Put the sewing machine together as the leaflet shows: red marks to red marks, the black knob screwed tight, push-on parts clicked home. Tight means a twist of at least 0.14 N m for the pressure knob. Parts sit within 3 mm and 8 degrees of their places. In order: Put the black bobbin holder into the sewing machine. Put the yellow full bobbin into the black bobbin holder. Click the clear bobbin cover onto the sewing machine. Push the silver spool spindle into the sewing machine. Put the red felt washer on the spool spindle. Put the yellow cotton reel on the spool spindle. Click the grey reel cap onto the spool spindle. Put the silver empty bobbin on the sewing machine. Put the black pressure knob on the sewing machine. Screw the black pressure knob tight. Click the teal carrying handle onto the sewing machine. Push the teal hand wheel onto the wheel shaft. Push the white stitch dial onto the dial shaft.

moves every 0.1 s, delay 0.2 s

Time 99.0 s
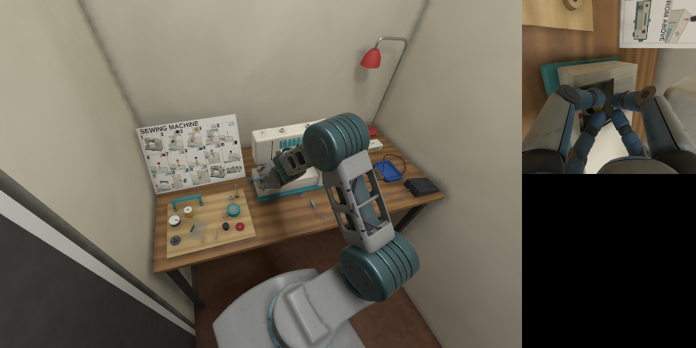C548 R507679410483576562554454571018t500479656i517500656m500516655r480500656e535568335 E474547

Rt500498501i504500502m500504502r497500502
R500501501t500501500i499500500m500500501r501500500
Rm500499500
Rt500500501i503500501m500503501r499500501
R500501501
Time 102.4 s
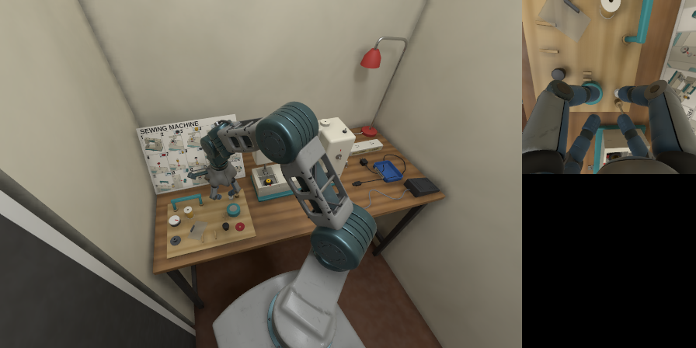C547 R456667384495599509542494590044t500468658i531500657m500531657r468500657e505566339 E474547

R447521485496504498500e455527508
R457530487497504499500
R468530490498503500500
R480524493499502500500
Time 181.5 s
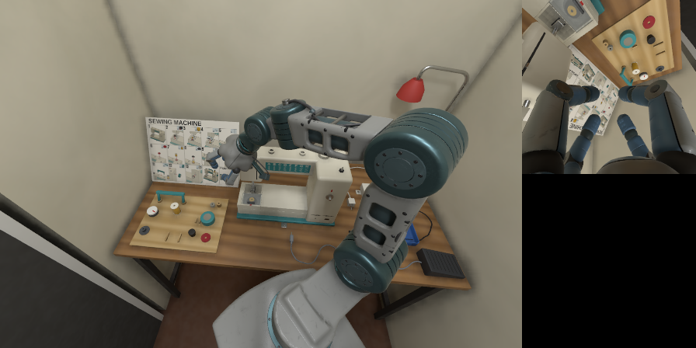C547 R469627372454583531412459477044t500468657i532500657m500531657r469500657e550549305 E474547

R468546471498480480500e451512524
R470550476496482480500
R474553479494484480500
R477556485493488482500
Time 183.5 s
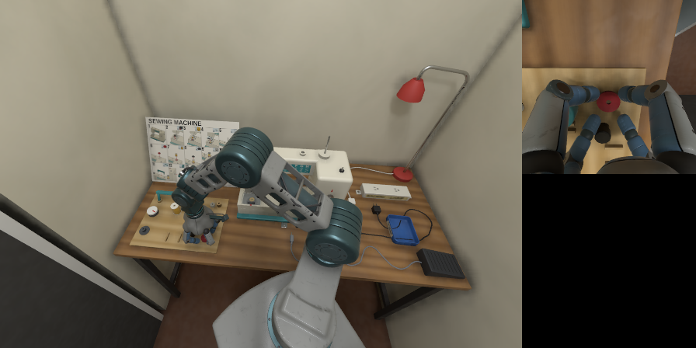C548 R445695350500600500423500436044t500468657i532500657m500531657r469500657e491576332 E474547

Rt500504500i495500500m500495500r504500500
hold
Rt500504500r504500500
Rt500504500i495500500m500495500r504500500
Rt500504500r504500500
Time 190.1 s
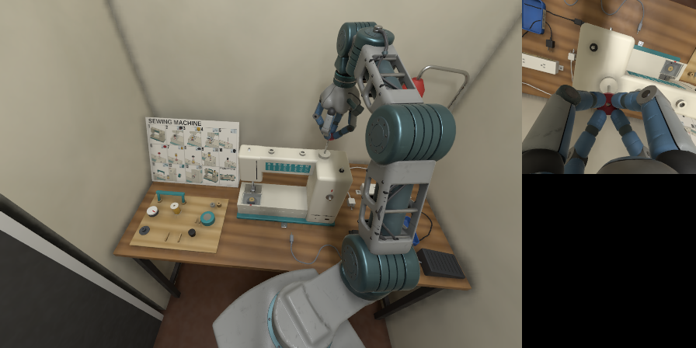C548 R555606393500600500419500558018t500480656i518500656m500517655r481500656e558555322 E474547

R500510500
R500521500
R500526500
R500526500
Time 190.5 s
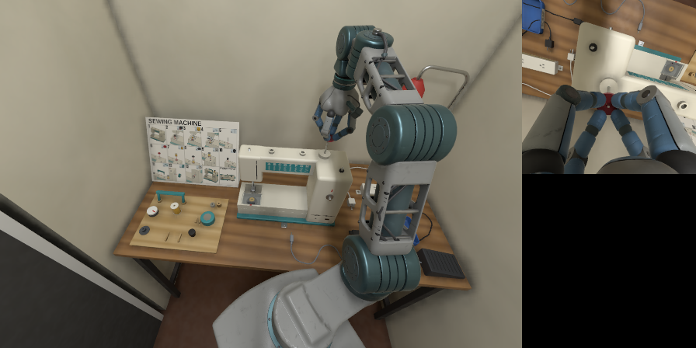C548 R555609393500600500419500558018t500480656i518500656m500517655r481500656e558555322 E474547

R499525500
R500522500
R500516500
R500510500m500497499
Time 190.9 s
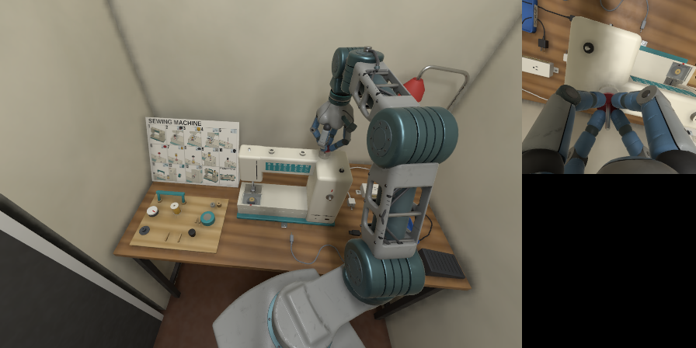C548 R555620393500600500419500558018t500480656i518500656m500517655r481500656e559555321 E474547

Rt500498500i501500500m500501500r500500499
R500501499t500493501i508500501m500508501r493500501
Rt500489502i513500502m500514502r488500502
Rt500491501r489500502
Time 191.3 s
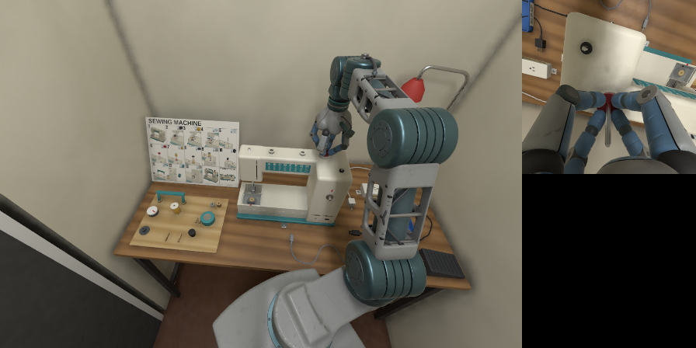C548 R555624393500600500419500558019t500479656i519500656m500518655r481500655e559556321 E474547

Ri507500501r493500501
Rt500498500
hold
hold
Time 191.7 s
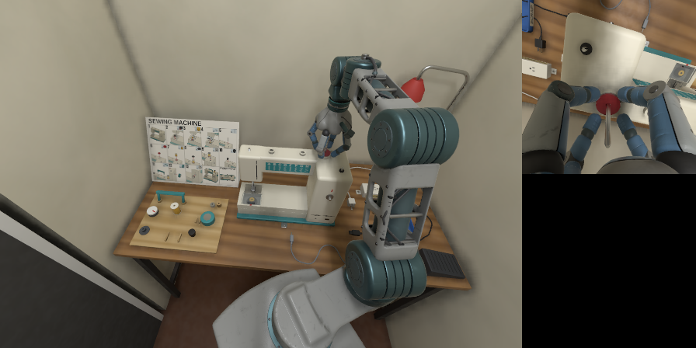C548 R555624393500600500419500558043t500469658i531500658m500531658r469500658e559555321 E474547

hold
R500487500
R500473500
R500462500
R497458500
R484462499503497500500
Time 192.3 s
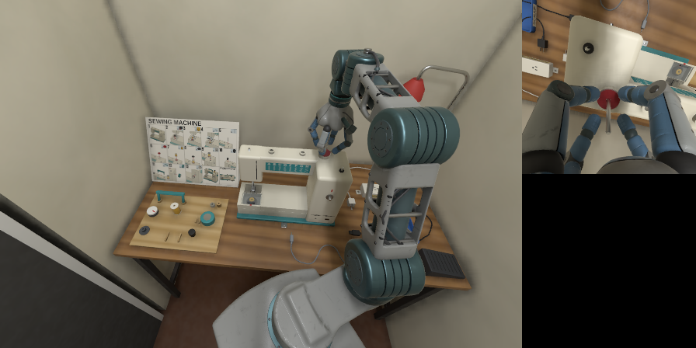C548 R555618393500600500419500558043t500469658i531500658m500531658r469500658e558555321 E474547

R471472497507495501500
R467485495509494501500e498498483
R470496495509494502500
R472501496509494503500
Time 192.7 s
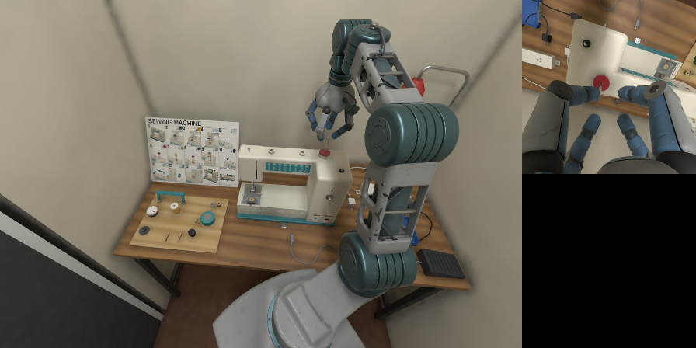C548 R548603393499600506417496555043t500469658i531500658m500531658r469500658e556553319 E474547

R469502496509494503500
R462503494512493504500
R450506493517489506500
R440509491519486507500e500501467
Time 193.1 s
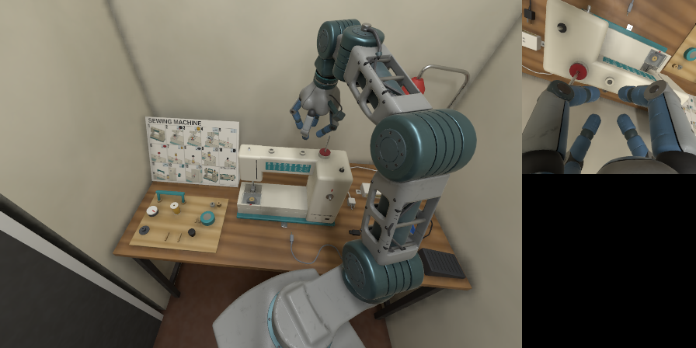C547 R536601391495598518412487546044t500469658i531500658m500531658r469500658e556551311 E474547

R436511491518485508500e497504473
R434514491516484509500
R434515492513483508500
R437516494509483506500
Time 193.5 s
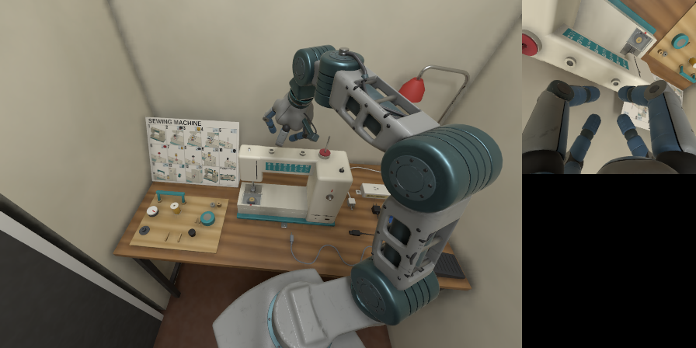C547 R513605389482590540408471525044t500469658i531500658m500531658r469500658e555551299 E474547

R438518494507483504500
R437520494505482502500
R438522495503482501500e476510522
R439524495501483499500
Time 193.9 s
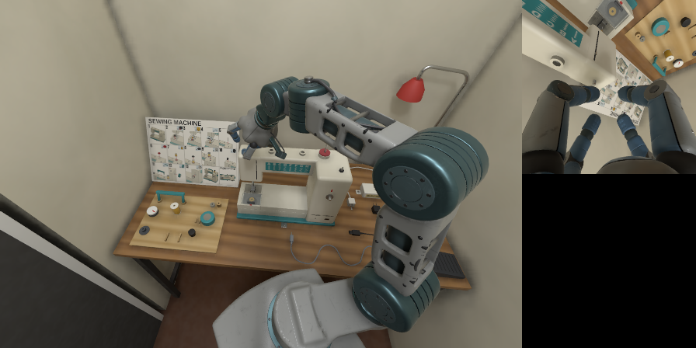C547 R485611387465582546408462498044t500469658i531500658m500531658r469500658e551551299 E474547

R440526495500483497500
R440529496498483494500
R442531497496485491500
R444534496495486488500
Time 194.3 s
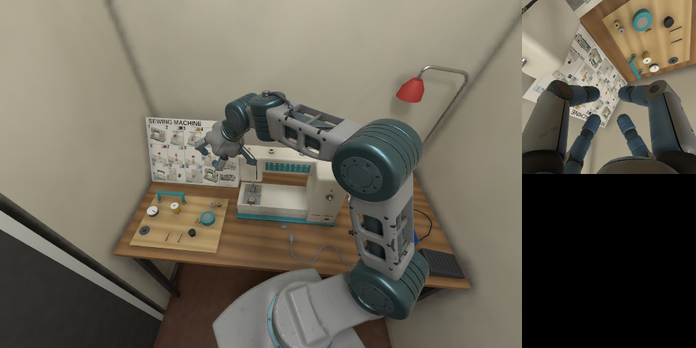C547 R459621384456582537411464474044t500469658i531500658m500531658r469500658e539556311 E474547

R445537496493486485500
R448541497492486483500e435535540
R451544497492487482500
R456549497493489482500
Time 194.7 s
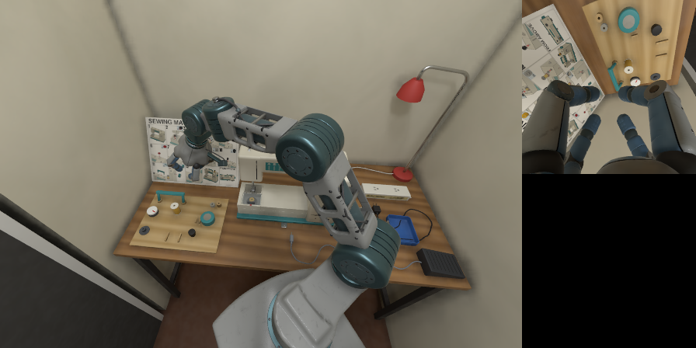C547 R436636382465591521413476457044t500469658i531500658m500531658r469500658e517566328 E474547

R461553497493489483500
R469557497494491486500
R477557498496493490500
R485550499498495493500e468534507
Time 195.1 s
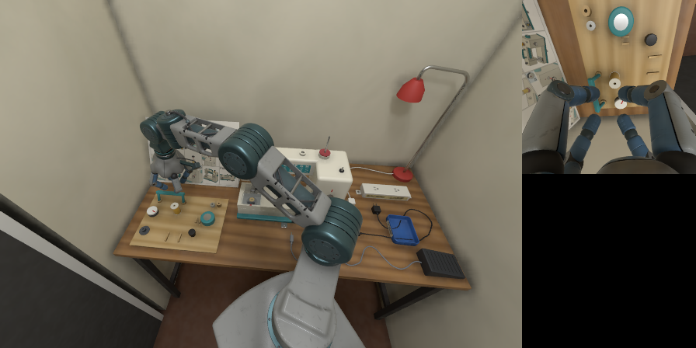C548 R418657380488599505418493443044t500469658i531500658m500531658r469500658e488582342 E474547

R492539500499497496500
R497524500
R499510500501499500500
hold
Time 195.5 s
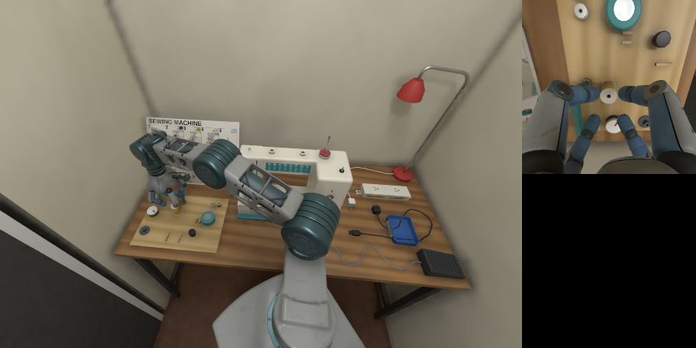C548 R411678380500600499422500437044t500469658i531500658m500531658r469500658e473596346 E474547

hold
hold
R499508500
R498516500
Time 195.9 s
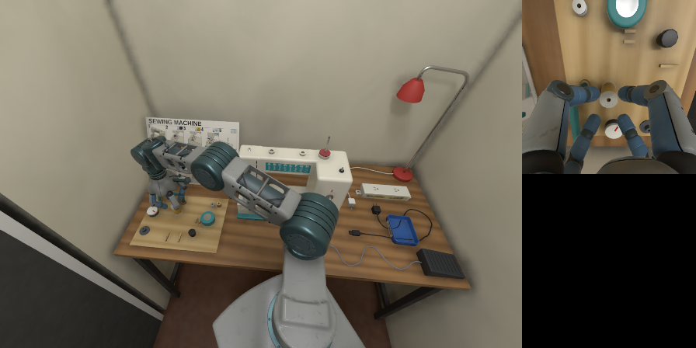C548 R411681380500600500423500436044t500469658i531500658m500531658r469500658e472597346 E474547

R499518500
R499515500
R501513500
R500511500
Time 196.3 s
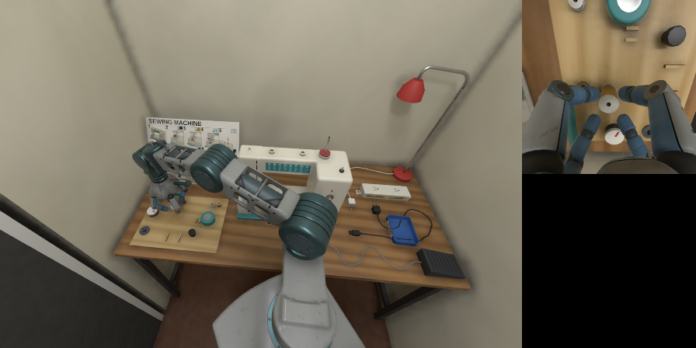C548 R410686380500600500423500436044t500469658i531500658m500531658r469500658e471600347 E474547

R500507500
hold
hold
Rt500505500i494500500m500495500r505500500
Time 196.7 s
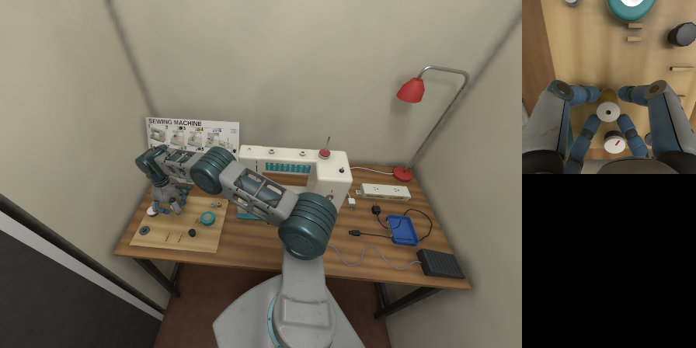C548 R410690380500600500423500436044t500469658i531500658m500531658r469500658e470602347 E474547

hold
Rt500506500i494500500m500495500r505500500
Rt500505500i494500500m500495500r505500500
Rt500505500i494500500m500495500r505500500
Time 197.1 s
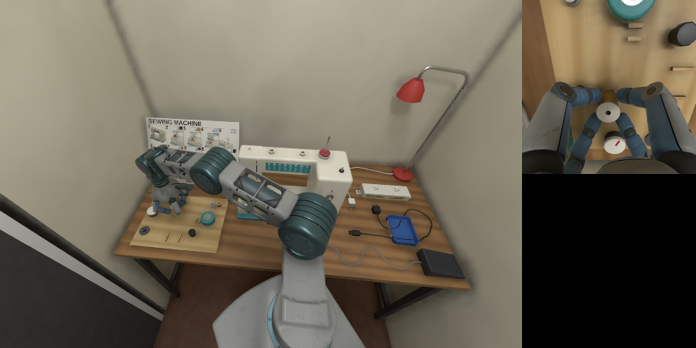C548 R410690380500600500423500436035t500473658i527500658m500527658r473500658e470602347 E474547

Rt500506500i494500500m500495500r505500500
Rt500502499i497500499m500497499r503500499
Rt500505497i491500496m500491496r509500496
Rt500509495i485500492m500486493r514500493
Rt500510495i484500492m500484492r516500492
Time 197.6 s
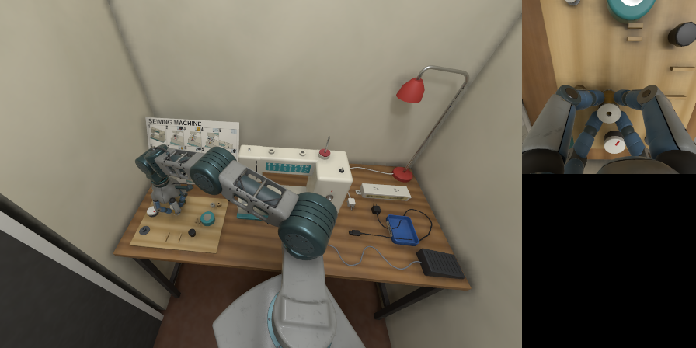C548 R410690380500600500423500436028t500477658i523500658m500524658r476500658e470602347 E474547

hold
Rm500485493r515500493
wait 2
R501494500
R501488500
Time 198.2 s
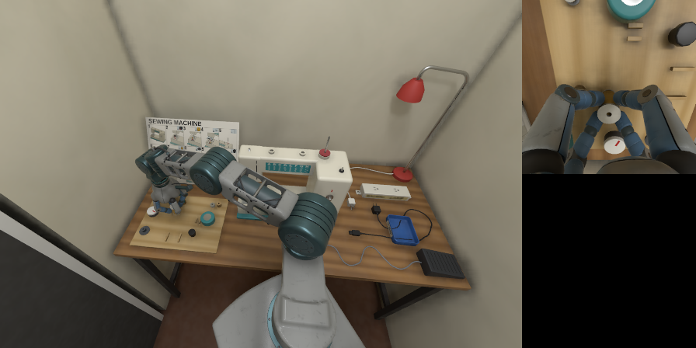C548 R410690380500600500423500436026t500478657i522500658m500523657r477500657e470602347 E474547

R501485501
R500485500
R500490500
hold
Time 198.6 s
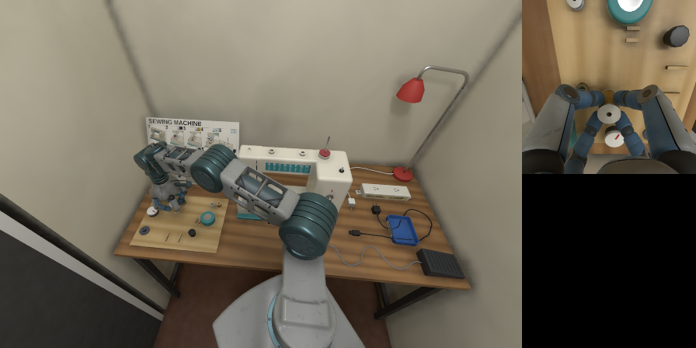C548 R410686380500600500423500436026t500478657i522500658m500523657r477500657e471599347 E474547

hold
hold
R502486500500501502500
R506471500501503504500e517484497
R513455501503504507500e531474492
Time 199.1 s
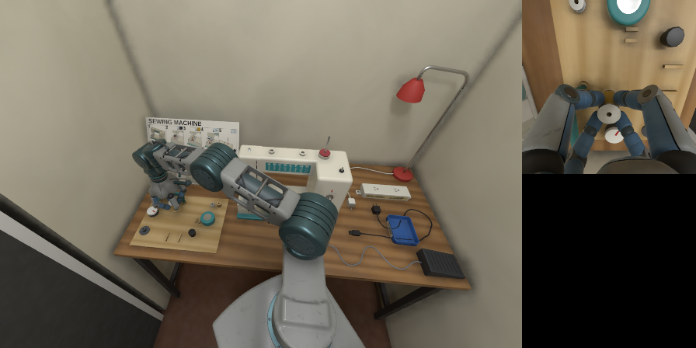C548 R410684380500600500423500436026t500478657i522500658m500523657r477500657e471598346 E474547

R520447500505506510500e543466486
R528444501506508515500e559461481
R535446501507509518500
R541449502508511519500
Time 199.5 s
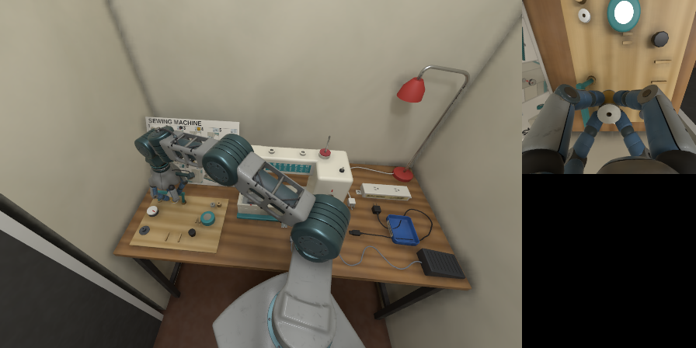C548 R416664380488599507419494442026t500478657i522500658m500523657r477500657e490583340 E474547

R544453501508512519500
R547457502507512518500
R550460503507512516500
R552462503505513513500
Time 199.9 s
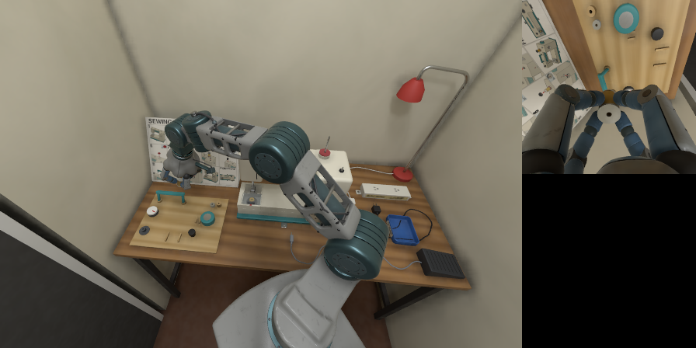C547 R430645381466592520415479452026t500478657i522500658m500523657r477500657e512571330 E474547

R553464503503514510500
R554467504501515506500
R555469505499515503500e532487470
R556470505497515501500
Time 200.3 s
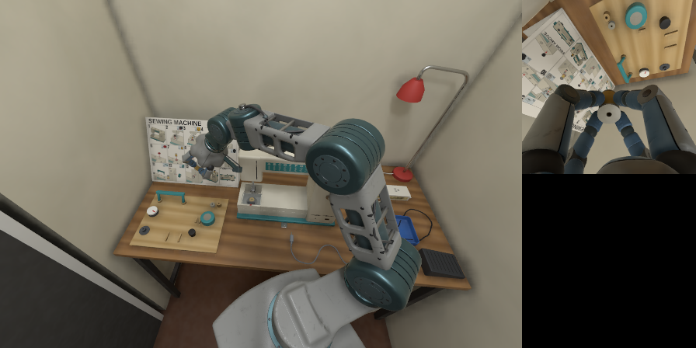C547 R452628383453581536413464467026t500478657i522500658m500523657r477500657e535559313 E474547

R557471505496516500500
R557473506495516498500
R558475507493516496500
R558476507491516495500
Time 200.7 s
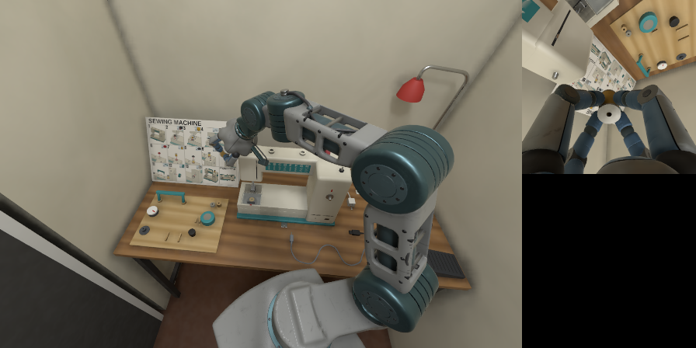C548 R479614385461581545409461491026t500478657i522500658m500523657r477500657e550552299 E474547

R559477507489516494500
R559478508487516492500
R559480509485515491500
R559482509484514492500
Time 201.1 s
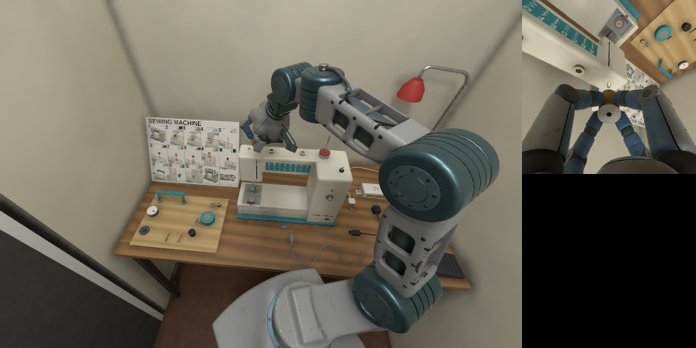C548 R501605387474587542407466514026t500478657i522500658m500523657r477500657e554551297 E474547

R559484509483513492500
R551487508485511494500
R540492507487509496500e496497527
R537495506488508497500e496496524
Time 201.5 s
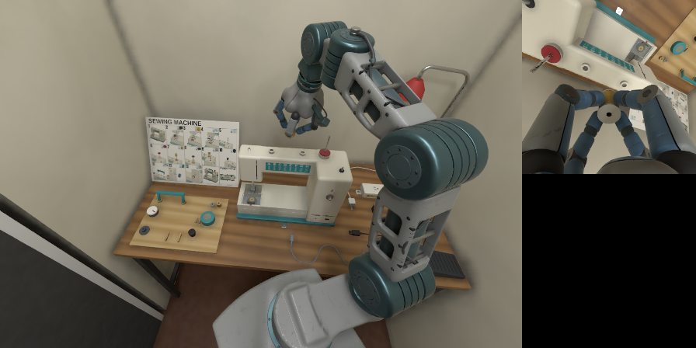C547 R527597389491596526410482538026t500478657i522500658m500523657r477500657e555552307 E474547

R539497507488508497500t500508497i484500492
R546498508488509497500
R541504506490508497500
R524513504494504498500
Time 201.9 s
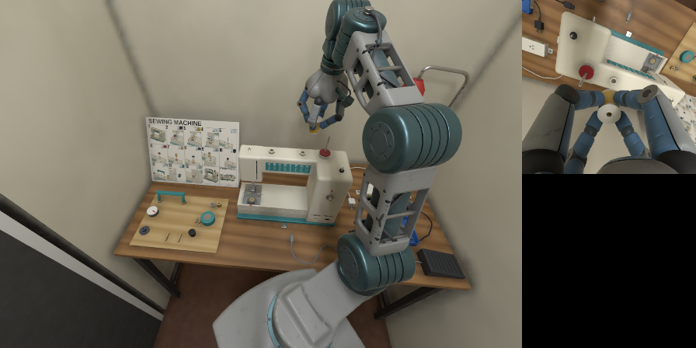C548 R543594391497600509415493552026t500478657i522500658m500523657r477500657e554552317 E474547

R509515502
hold
hold
hold
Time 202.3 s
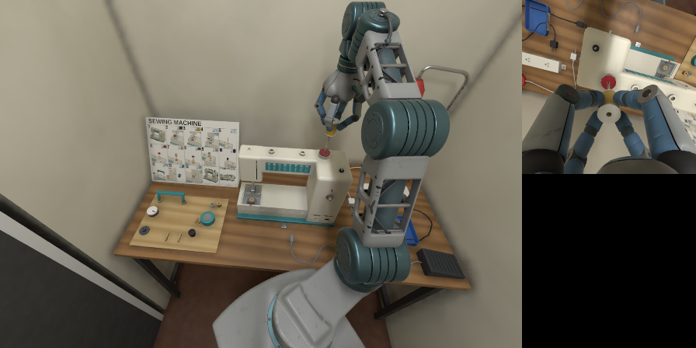C548 R555598393500600500418500558026t500478657i522500658m500523657r477500657e557554324 E474547

hold
hold
R499501500
R498502500
R499503500
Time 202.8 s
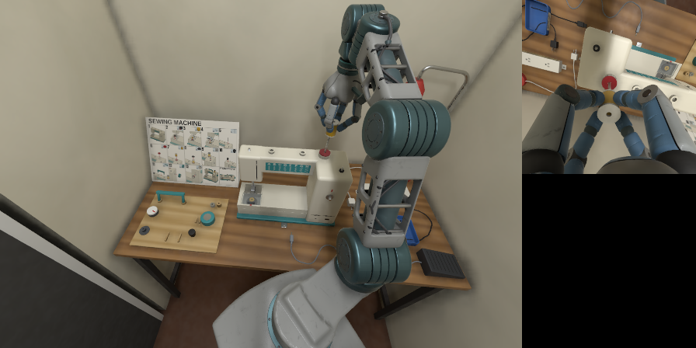C548 R555598393500600500418500558026t500478657i522500658m500523657r477500657e556554324 E474547

R500504500
R500505500
R500504500
R500502500
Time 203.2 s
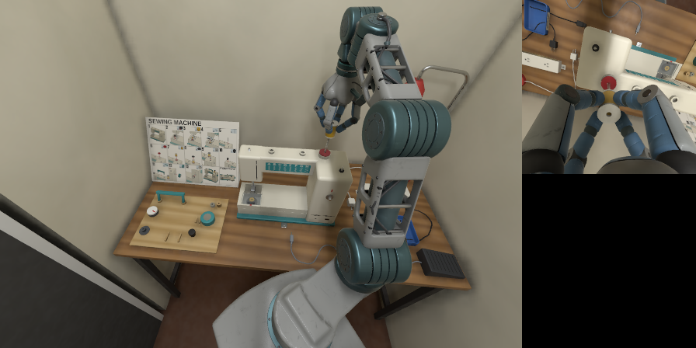C548 R555599393500600500418500558026t500478657i522500658m500523657r477500657e557554323 E474547

R500501500
hold
hold
R500510500
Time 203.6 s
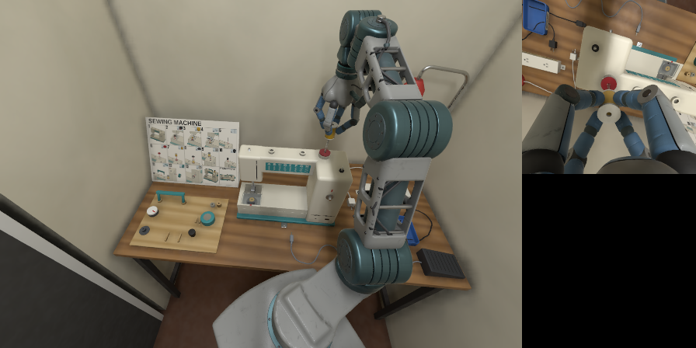C548 R555601393500600500418500558026t500478657i522500658m500523657r477500657e557554323 E474547

R500520500
R500525500
R500525500
R500523500
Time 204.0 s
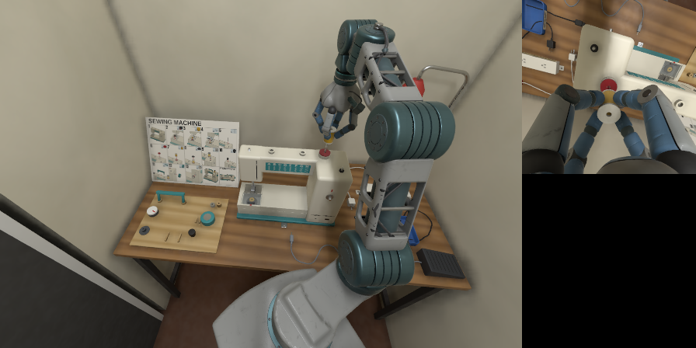C548 R555606393500600500418500558026t500478657i522500658m500523657r477500657e557554322 E474547

R500520500
R500515500
R499509500t500506498i488500494m500488495r511500495
R500504500t500502499i496500498m500496498r504500498
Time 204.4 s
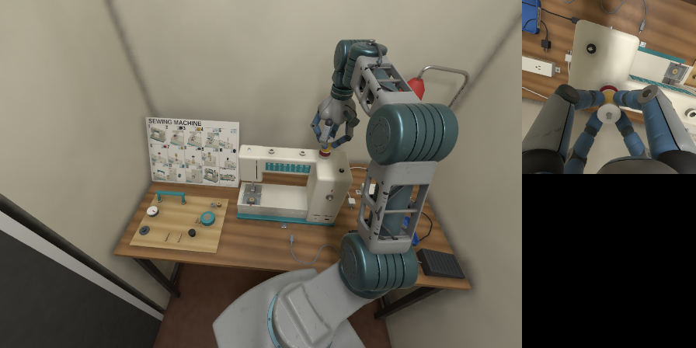C548 R555616393500600500418500558026t500478657i522500658m500523657r477500657e558554321 E474547

Rt500499500i501500500m500501500r499500500
Rt500497500i503500500m500503500r497500500
Rt500495500i505500500m500505500r495500500
Rt500492500i509500500m500508500r492500500
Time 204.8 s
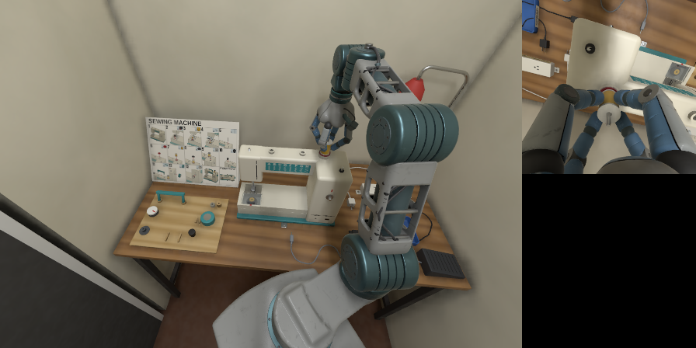C547 R555617393500600500418500558029t500477658i523500658m500524658r476500658e558554321 E474547

Ri507500500m500506500r494500500
Rm500503500r497500500
Rt500499500
hold
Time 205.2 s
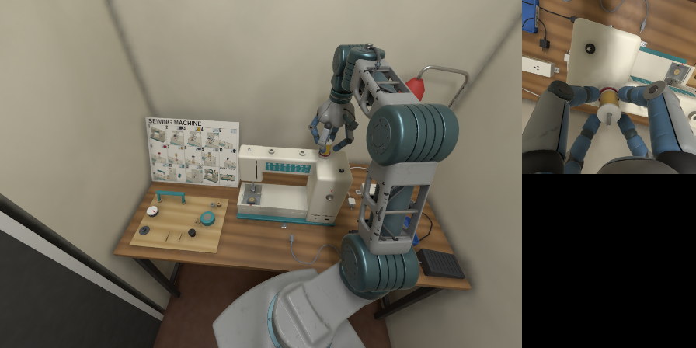C548 R555617393500600500418500558044t500468658i532500658m500531658r468500658e558554321 E474547

hold
R499486500
R498472500m500501500
R492465498501500500500
R485467496502499500500
R475480494504497501500
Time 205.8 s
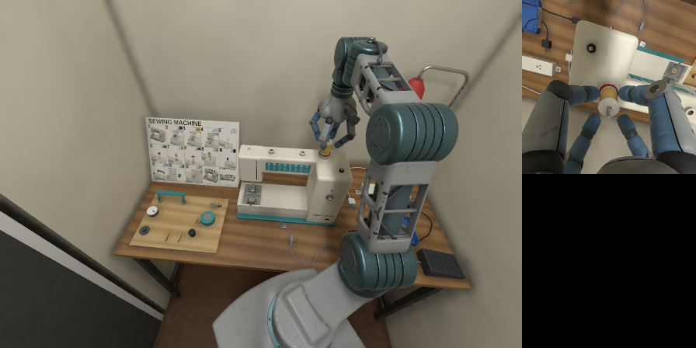C548 R554611393500600500418500558044t500468658i532500658m500532658r468500658e557553321 E474547

R469495492505495501500
R467502491505495501500e498500485
R465504491506495502500
R459506489507494503500
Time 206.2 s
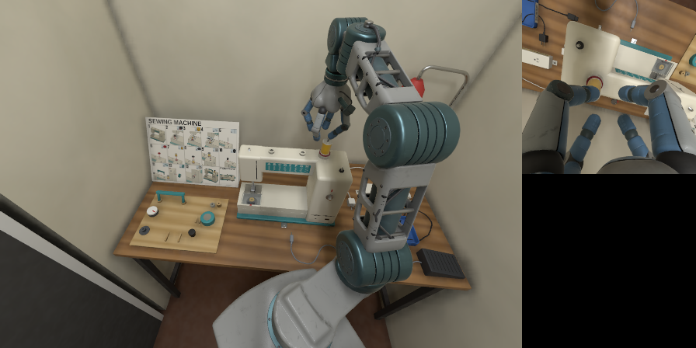C548 R545603391499600505416496555045t500468658i532500658m500532658r468500658e555551317 E474547

R452507487509493503500e500500479
R446511486510491505500e500501477
R442513485511490506500e498499477
R439515486512489508500e498498479
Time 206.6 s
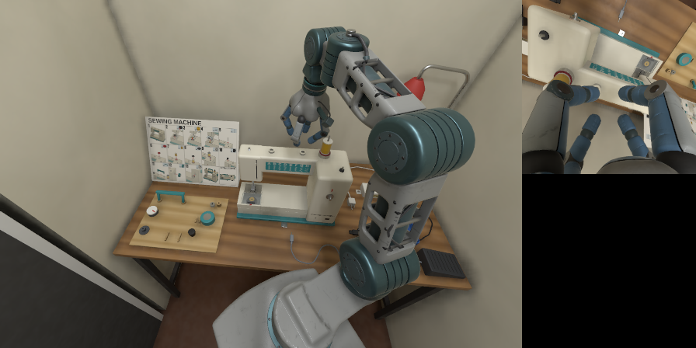C548 R528605387496599515412489546045t500468658i532500658m500532658r468500658e554551309 E474547

R438517486511489509500
R439518485510488510500
R440520486509488510500
R440521486508487510500
